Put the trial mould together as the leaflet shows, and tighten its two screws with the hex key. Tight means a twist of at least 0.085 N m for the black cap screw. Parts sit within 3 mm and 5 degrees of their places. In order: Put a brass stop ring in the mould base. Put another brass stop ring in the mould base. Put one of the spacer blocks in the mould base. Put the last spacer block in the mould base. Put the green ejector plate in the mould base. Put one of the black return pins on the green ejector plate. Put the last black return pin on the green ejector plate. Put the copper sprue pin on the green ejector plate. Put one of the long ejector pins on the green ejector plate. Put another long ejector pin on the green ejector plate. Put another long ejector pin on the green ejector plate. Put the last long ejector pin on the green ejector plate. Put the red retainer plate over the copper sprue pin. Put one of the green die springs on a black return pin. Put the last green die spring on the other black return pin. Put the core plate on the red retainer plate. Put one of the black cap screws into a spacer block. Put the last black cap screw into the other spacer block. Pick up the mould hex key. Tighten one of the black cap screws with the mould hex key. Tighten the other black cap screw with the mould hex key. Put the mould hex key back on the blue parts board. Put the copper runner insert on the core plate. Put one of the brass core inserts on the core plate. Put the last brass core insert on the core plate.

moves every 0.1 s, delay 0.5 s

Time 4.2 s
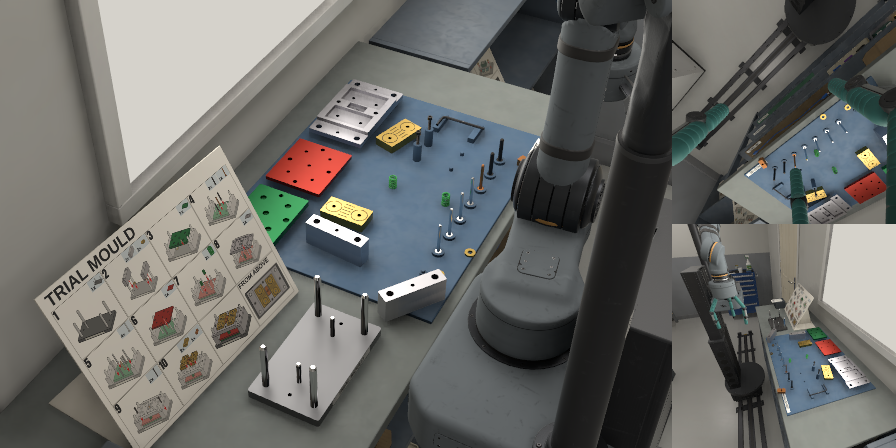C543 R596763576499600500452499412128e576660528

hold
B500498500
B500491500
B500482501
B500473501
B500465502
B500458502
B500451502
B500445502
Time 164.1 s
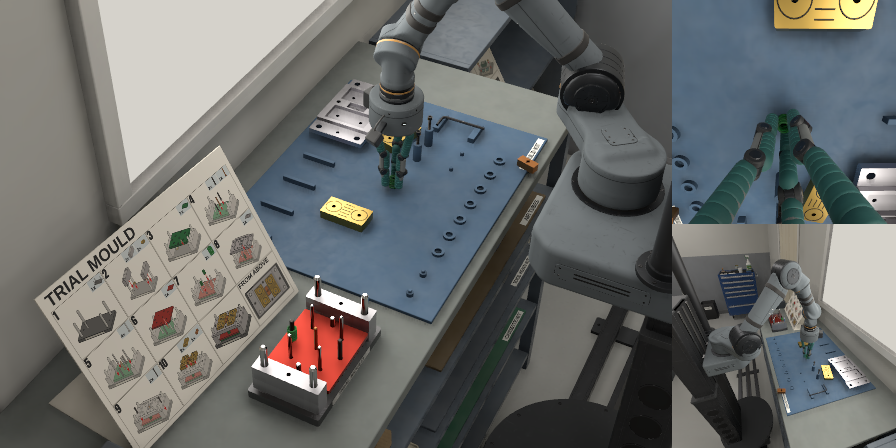C543 R524827639500600500403500476014e559706632

R489487451500491500500
R489489450500491500500
R489489450499491499500
R489489451499491500500
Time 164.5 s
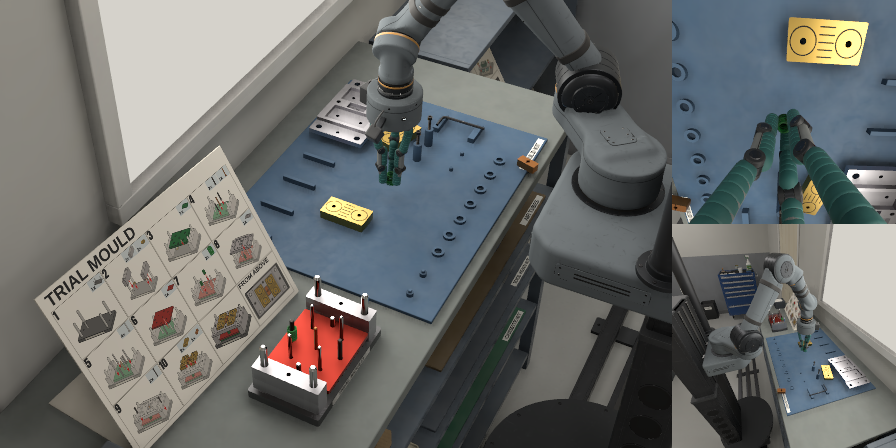C543 R522818630499600500405499470014e562701627

R489489450499491500500
R489489450500491500500
R489490451500491500500
R489490451500491500500
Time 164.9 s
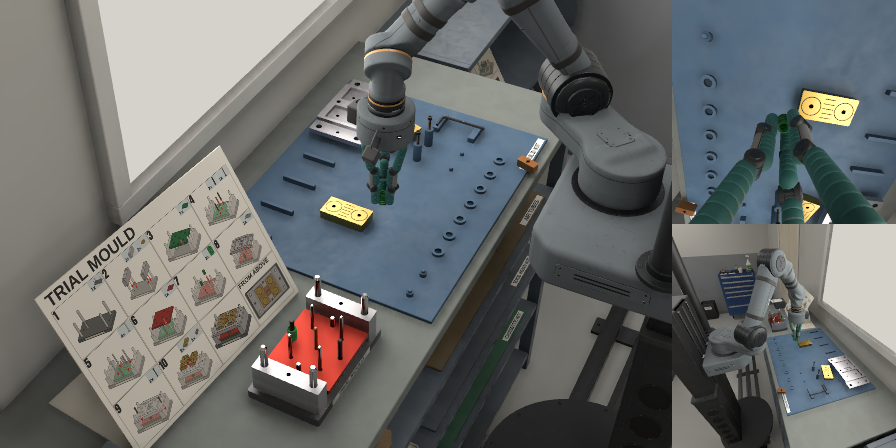C543 R516811605500600501411501455014e559698612

R489489451499491500500
R489489451499491500500
R489490451499491500500
R489490450500491500500
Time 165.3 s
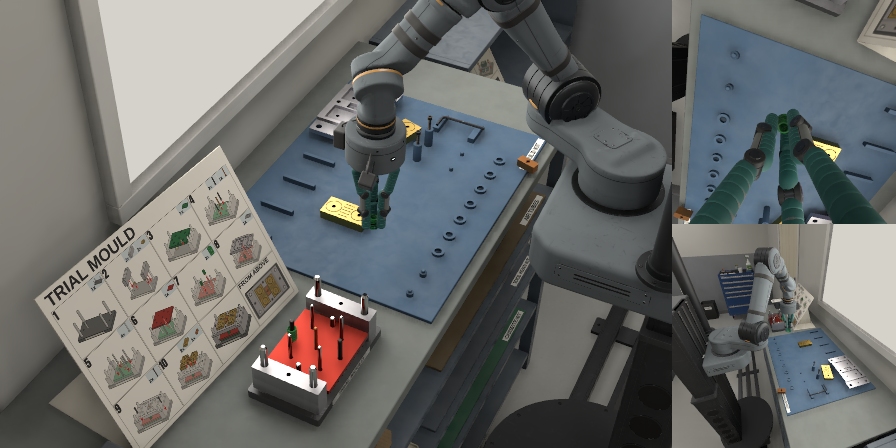C543 R512807586500600501417501445014e556697604

R489489450500491501500
R489490450500491501500
R489493450500491500500e487515468
R489499451499492500500e486515467
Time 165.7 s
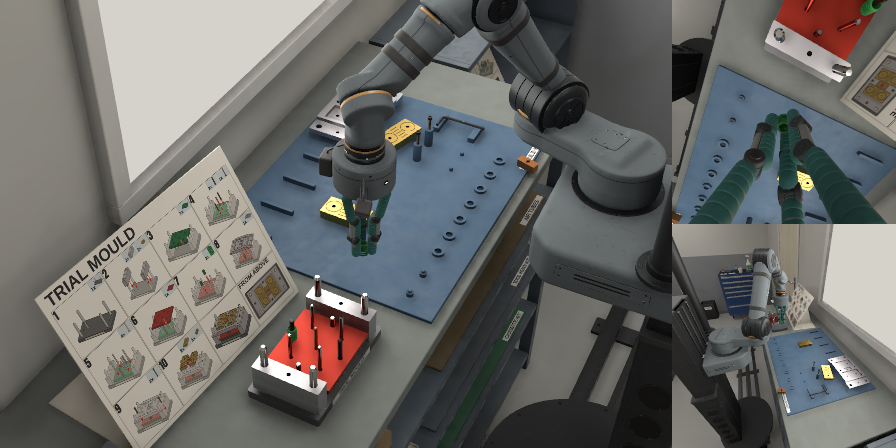C543 R507802564501600500425501434014e551698592

R490509457499492501500e487515468
R492518465499494501500
R495520480499496501500
R497516493
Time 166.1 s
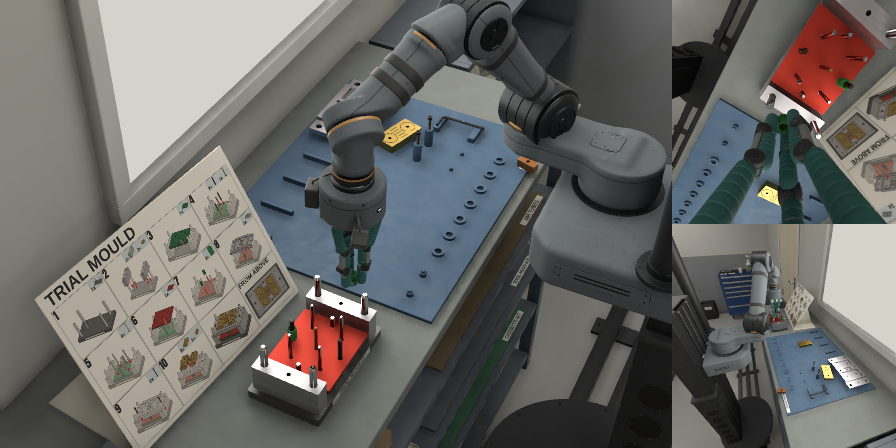C543 R502798542501600501435501424014e546701577

R499509500
R500503501
R500500500500500500500
hold
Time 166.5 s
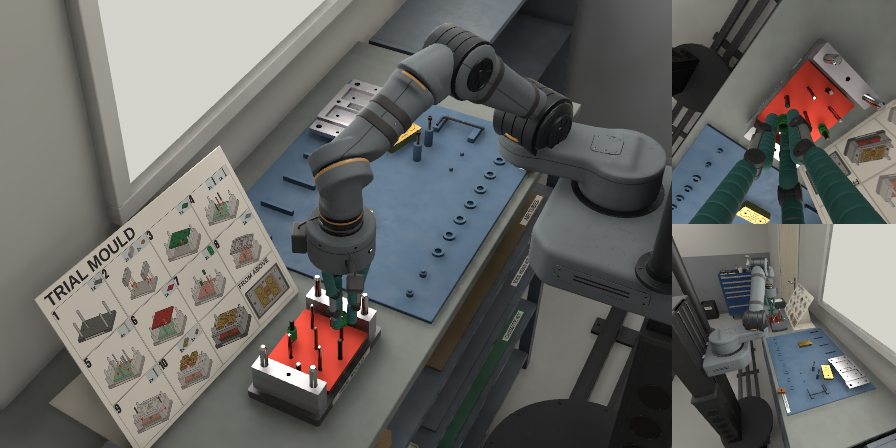C543 R498804524501600501444501417014e538710561

hold
hold
R500502500
R500505500
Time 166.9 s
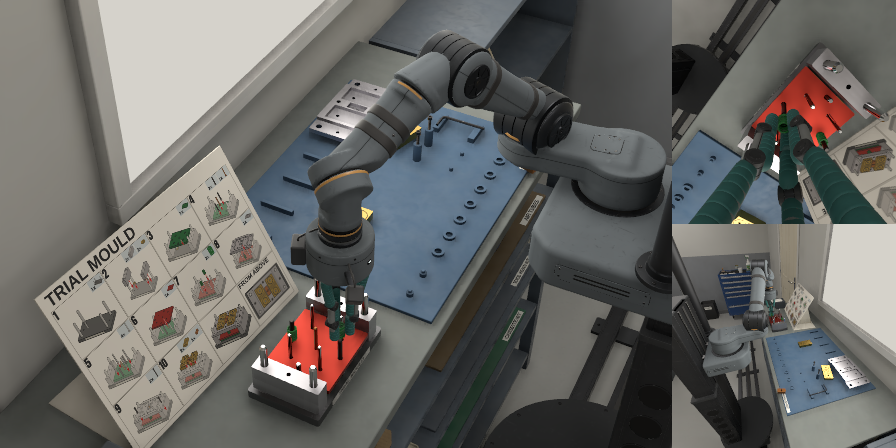C543 R497806524500600500444500417014e538711561

R500506500
R500506500499500500500
R501506500
R501505500
R500505500
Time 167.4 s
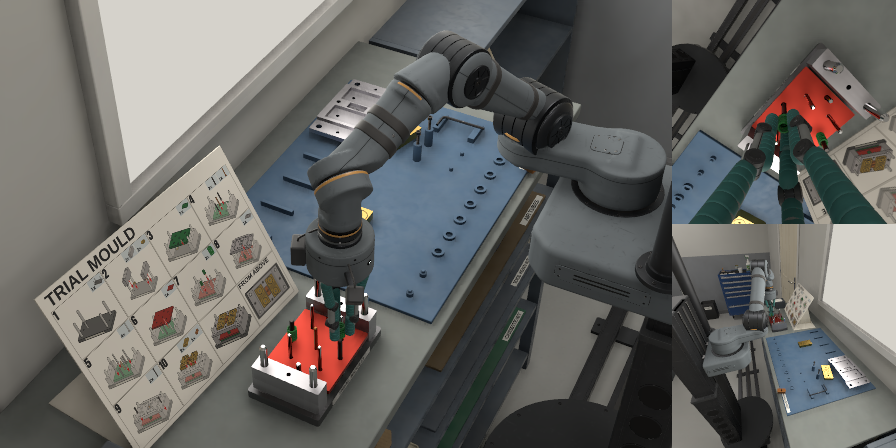C543 R497806523500600500444500417014e538711561

R499504500
hold
hold
R500500500
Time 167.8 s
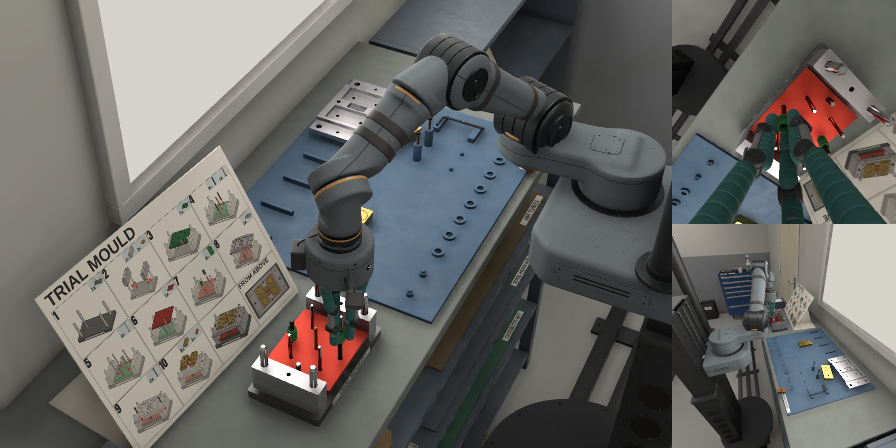C543 R497809523500600499444500417014e538712561

hold
R500503500
R500508500
R500513500
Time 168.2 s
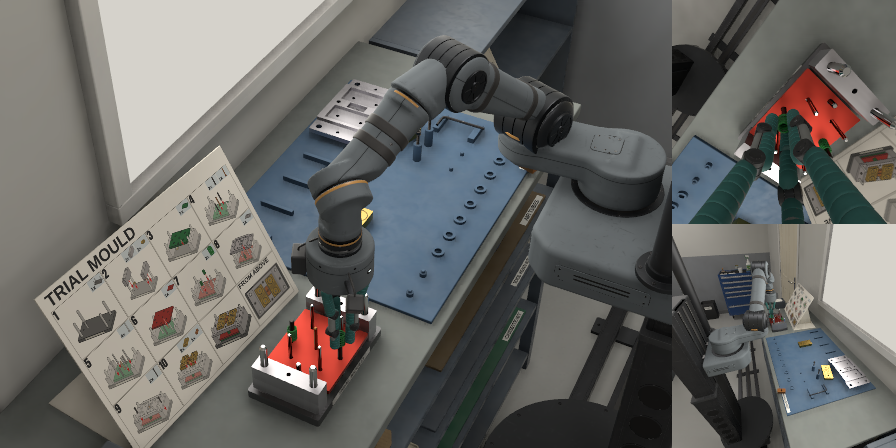C543 R497811523500600499444500417014e537713561

R500517500
R500516500
R500512500
R500507499500500500511
hold
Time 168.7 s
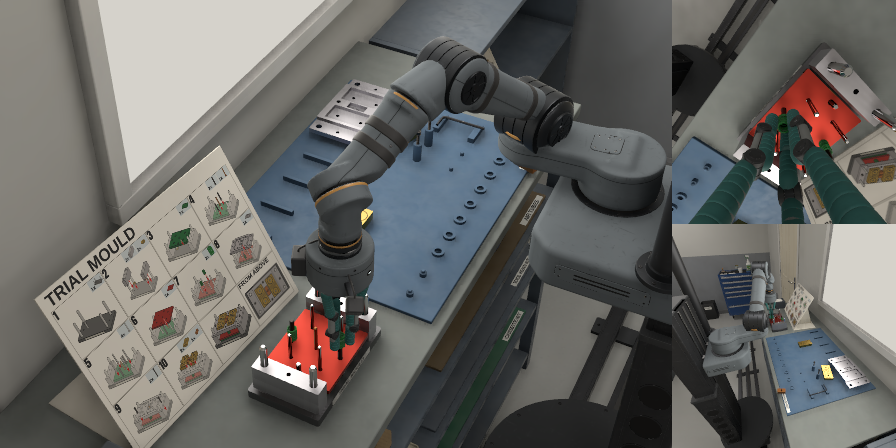C543 R497812523500600499444500417014e537714561

hold
hold
hold
hold
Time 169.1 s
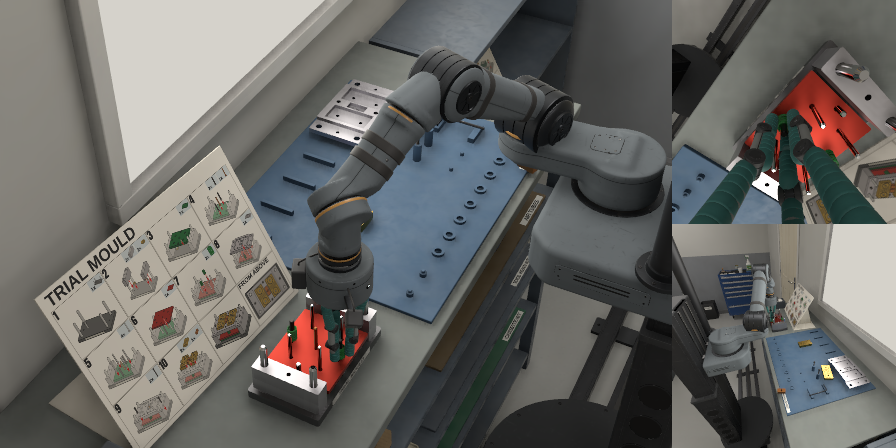C543 R497819523500600499444500417014e535717560

R500492500
R500482500
R501468501
R501459503
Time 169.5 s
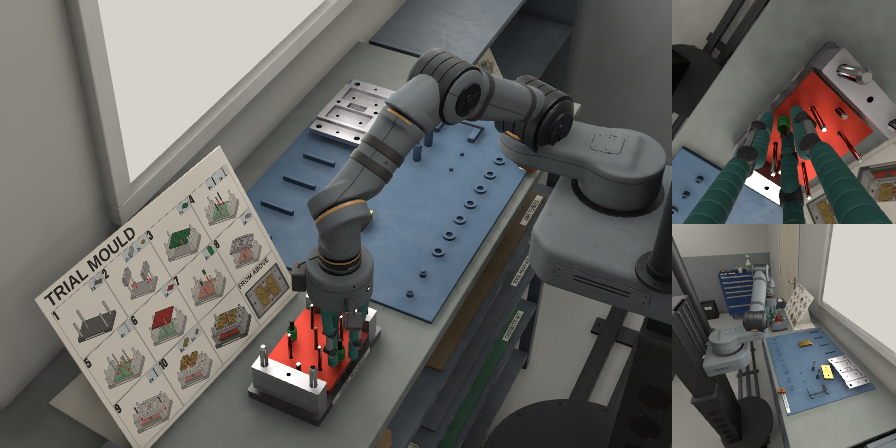C543 R497820523501600500444500417025e535717559

R501458514
R501465528501499500528
R501481542
R502498551
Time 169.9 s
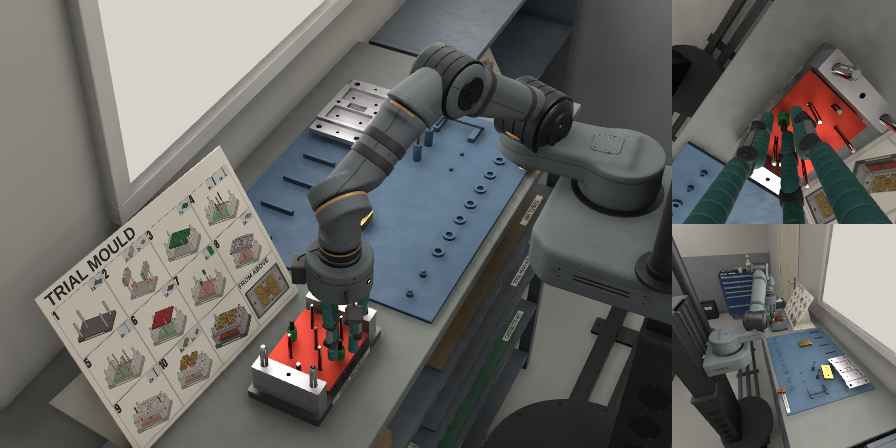C543 R498812523500600499444500417025e537713561

R503505554500499499500
R503506553
R503506553500499500500
R503506553501499500500
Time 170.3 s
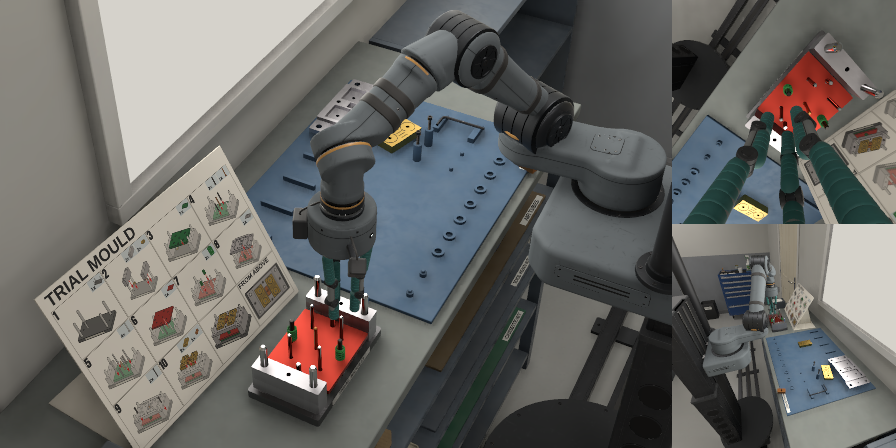C543 R498797532500600499445499416027e541706567

R504505554
R503505554501499499500
R503506554
R503506553500499500500
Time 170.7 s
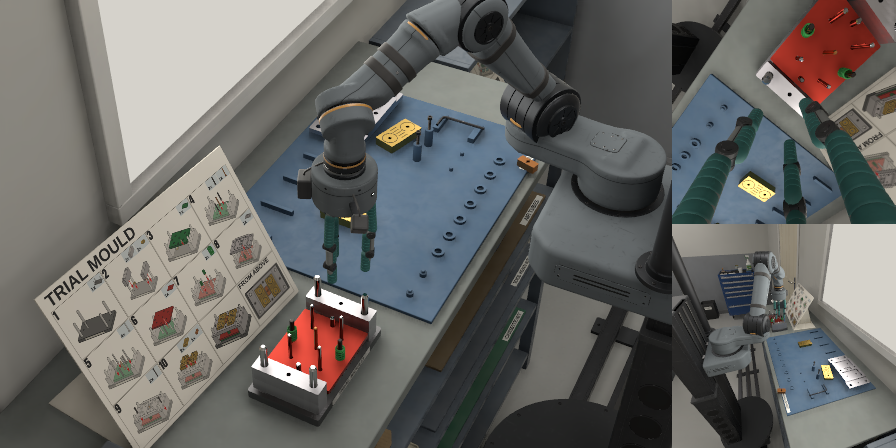C543 R499799555500600499446499416053e545702582

R503506553
R503505554e506503529
R503505553501499500500e505504528
R503506553e504505527
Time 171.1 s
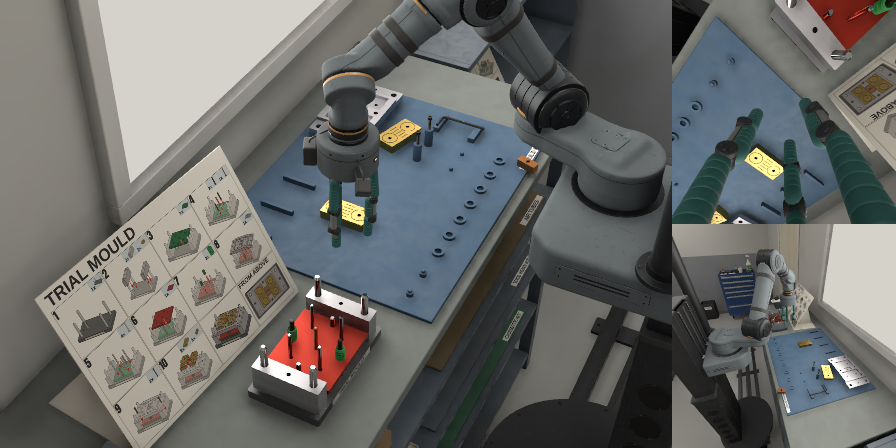C543 R501802582500600499447500415053e550699599

R502506553e502504526
R502506553501499500500
R503505554
R504505554
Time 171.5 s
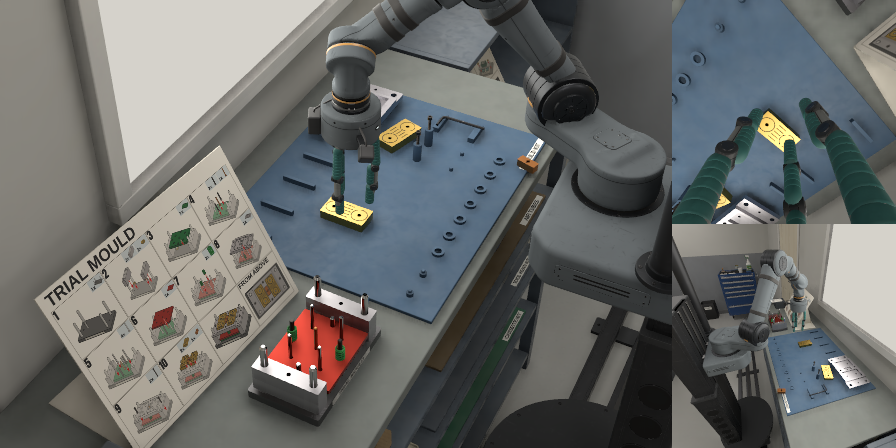C543 R502804603500600499448499415053e552699609

R503505554500499500500
R503506553
R502506553
R503506553
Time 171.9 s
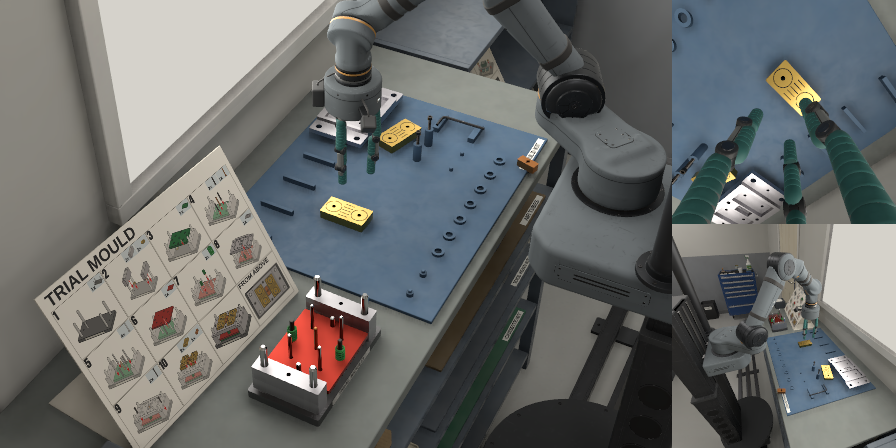C543 R504807626500600499450500414053e554701621

R503506554501499500500
R503505554
R502505553
R502506552501499501500
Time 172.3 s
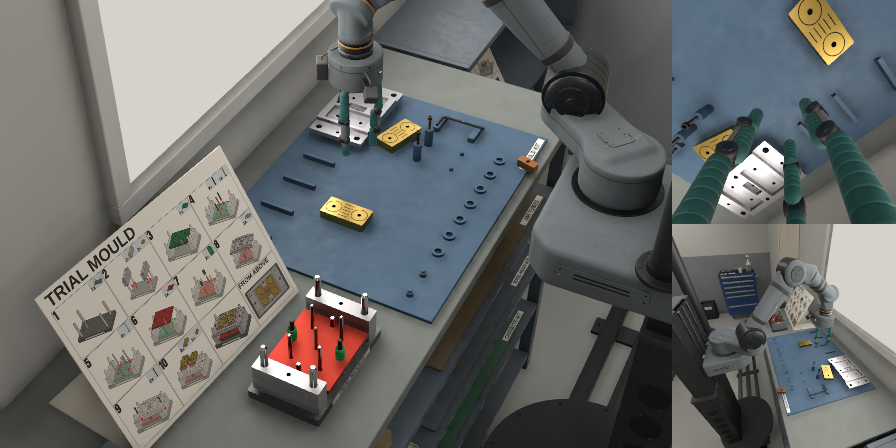C543 R505809650501600498451499413053e554705634

R502508549
R503509544
R502511531502500500500
R500512516
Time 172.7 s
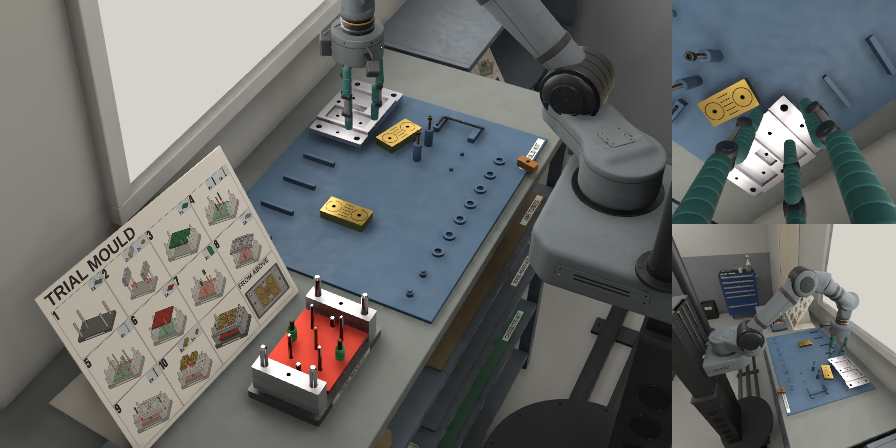C543 R507812674501600498452499413053e553711646

R499507506
hold
hold
hold
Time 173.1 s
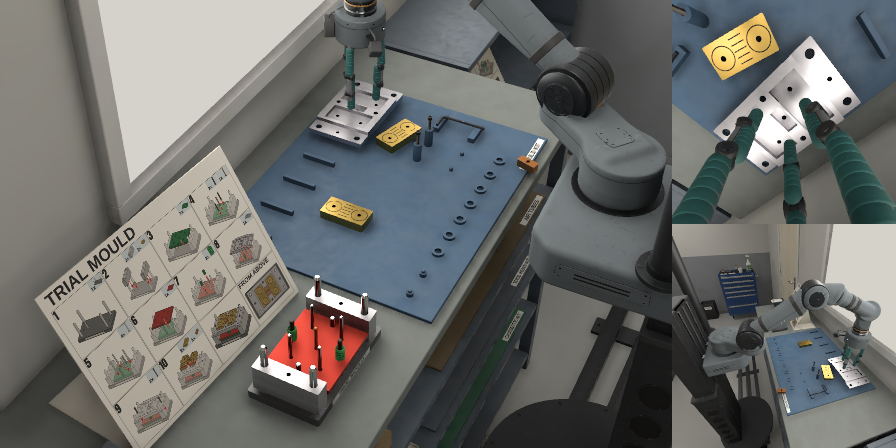C543 R509816696500600499452499412053e551723660

R499506499
R499511499499499500500
R500512499
R500511500
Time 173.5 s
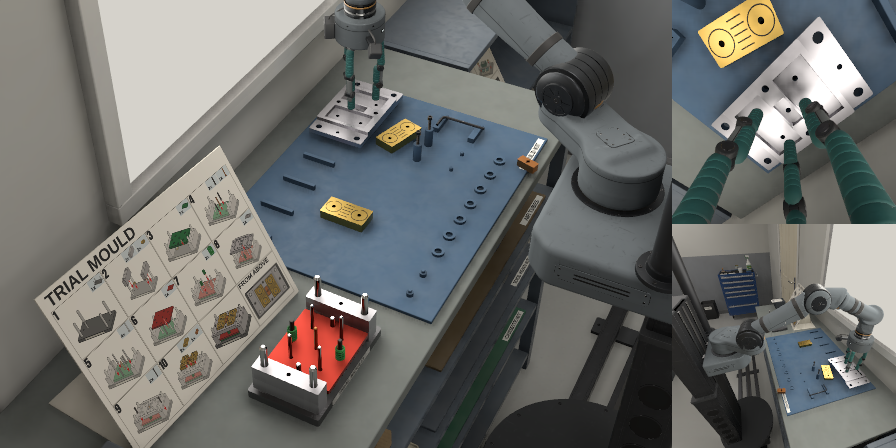C543 R508818697500600500452500412053e550724661

hold
hold
R500500500
R500501500500500500470
